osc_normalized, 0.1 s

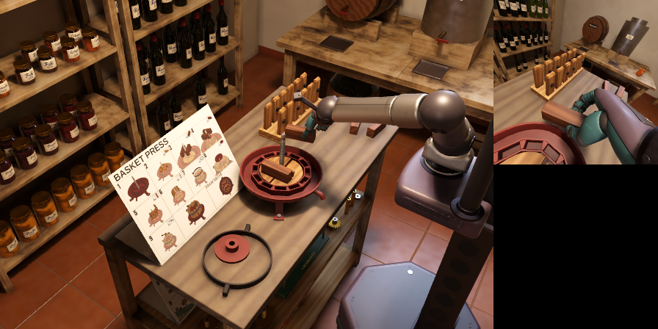R 486 115 145, 36 9 -93, 26 -96 1, 24, tips 16 29 124, 23 68 126, 6 68 125, -10 43 56, -22 42 51. Base. Camera -141 1279 1119, 46 -61 -65, -80 -60 0

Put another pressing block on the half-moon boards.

[-0.022, 0.143, -0.016, -0.003, -0.005, -0.079, 0.81, 0.000, 0.000, 0.000, 0.000, 0.000, 0.000, 0.000, 0.000, 0.000, 0.000, 0.000, 0.000, 0.000, 0.000, 0.000, 0.000, 0.000, 0.000]
